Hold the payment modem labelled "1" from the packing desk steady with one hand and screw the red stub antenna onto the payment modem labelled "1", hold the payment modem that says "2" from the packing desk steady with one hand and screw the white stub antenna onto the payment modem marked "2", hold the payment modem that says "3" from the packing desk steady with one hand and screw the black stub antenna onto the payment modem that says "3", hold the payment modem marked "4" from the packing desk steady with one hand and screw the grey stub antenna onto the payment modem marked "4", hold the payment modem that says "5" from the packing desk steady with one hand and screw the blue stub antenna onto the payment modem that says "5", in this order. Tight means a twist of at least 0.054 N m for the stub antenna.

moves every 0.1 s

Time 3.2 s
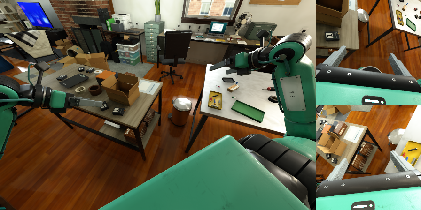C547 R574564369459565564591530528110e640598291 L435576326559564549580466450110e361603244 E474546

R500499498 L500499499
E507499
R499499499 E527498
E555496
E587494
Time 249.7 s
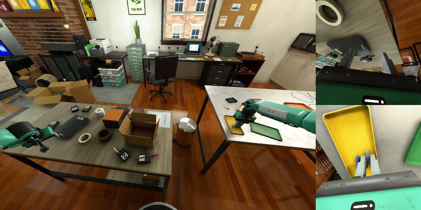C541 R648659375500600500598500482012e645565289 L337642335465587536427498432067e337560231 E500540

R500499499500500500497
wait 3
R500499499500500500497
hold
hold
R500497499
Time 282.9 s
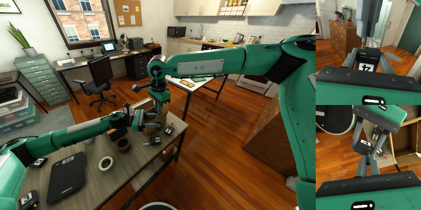C541 R500590343501600499455501589009e590522320 L502602340600500500500500400054e368599292 E500540

R501499499501560499500
R501499499501560499500
R501499499501560499500
R501499499501561499500e491481492
R501499499501561499500
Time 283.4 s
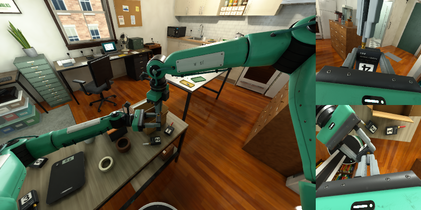C541 R500590343501600499551501586009e586512316 L502601340600499500500499400054e368599292 E500540

R501499499501560499500
R501499499501560499500e488480490
R501499499501560499500
R501499499501560499500
R501499499501560499500
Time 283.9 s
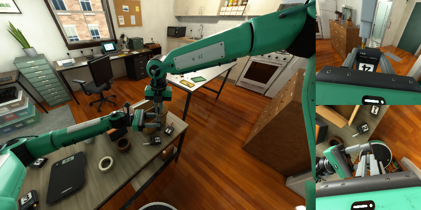C541 R500590343500600499598500481009e581501310 L502601340600500500500499400054e368598292 E500540

R501499499501561499500e481477486
R501498499501560499500
R501498499501560499500
R501499499501560499500
R502499499501561499500
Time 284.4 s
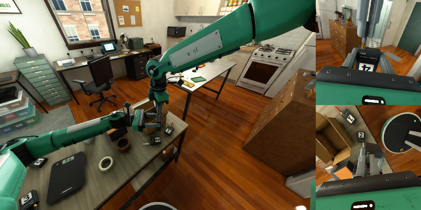C541 R500590343500600499525499403009e570489302 L502602340600500500500500400054e368599292 E500540

R502499499500561499500
R501498499500547499500
R501498499501523500500
hold
hold
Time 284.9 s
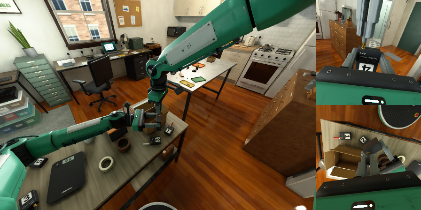C541 R500590343500600500460500408009e562483296 L502601340600500500500500400054e368598293 E500540

hold
R501499499500499499507
hold
R501499499500500500500
hold
